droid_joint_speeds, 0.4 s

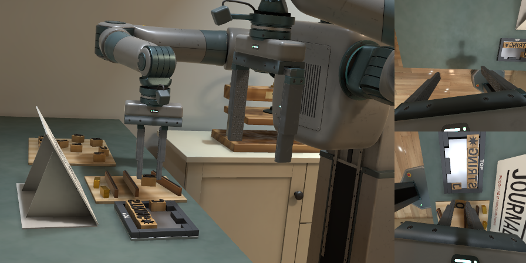R joints 90 23 -93 114 -91 88 22, 503 -38 77, -1 -1 -100, 94 -34 -1, 33. L joints 111 66 -91 106 -76 105 -138, 528 423 261, 0 0 -100, 0 -100 0, 128. Torso joints 680. Base. Camera 1073 1214 467, -47 -86 -20, -88 46 9

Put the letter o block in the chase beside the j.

[-0.04, -0.26, 0.00, -0.21, -0.03, -0.01, -0.21, 0.79, 0.00, -0.01, 0.00, 0.00, 0.00, 0.00, 0.01, 0.00, 0.000, 0.000, 0.000, 0.000]
